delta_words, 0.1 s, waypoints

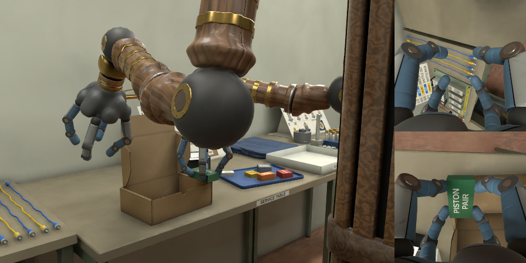R 21 327 1150, 1 100 1, -100 1 5, 63, tips 0 -42 177, 41 3 177, 3 41 177, -39 -2 177. L -269 201 957, -35 87 36, 93 35 6, 70, tips 0 45 179, 45 0 179, 0 -44 179, -44 0 178. Base. Camera 442, 0 17 99, 100 0 0

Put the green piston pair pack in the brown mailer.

R left 94 down 2 near 42 cw 2 close 16t501521491i469479484m482472486r527520486 L right 0 tipaway 1 open 1i500500500m500500500r500500500 B500500500
